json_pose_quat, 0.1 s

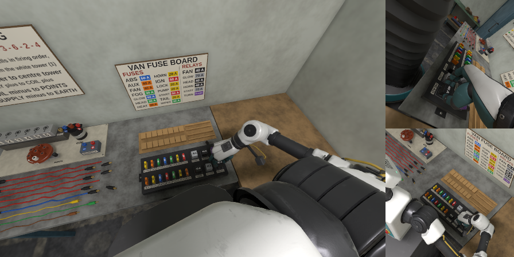R 243 -254 76, 1 1 -100, 19 98 1, 23, tips 15 27 124, 23 64 125, 7 65 125, -10 42 56, -22 41 51. Base. Head -25 55. Camera 55 -36 720, 52 -24 -82, -42 -91 0
{"arm": {"position": [0.243, -0.254, 0.076], "rotation": [0.003, 0.097, 0.995, 0.006], "gripper": 0.023, "thumb": [0.015, 0.027, 0.124], "index": [0.023, 0.064, 0.125], "middle": [0.007, 0.065, 0.125], "ring": [-0.010, 0.042, 0.056], "little": [-0.022, 0.041, 0.051]}, "base": [0.000, 0.000, 0.000], "head": [-0.437, 0.961]}

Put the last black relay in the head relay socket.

{"arm": {"position": [0.243, -0.254, 0.072], "rotation": [0.007, 0.101, 0.995, 0.005], "gripper": 0.008, "thumb": [0.017, 0.044, 0.119], "index": [0.023, 0.055, 0.123], "middle": [0.006, 0.056, 0.121], "little": [-0.021, 0.040, 0.052]}}
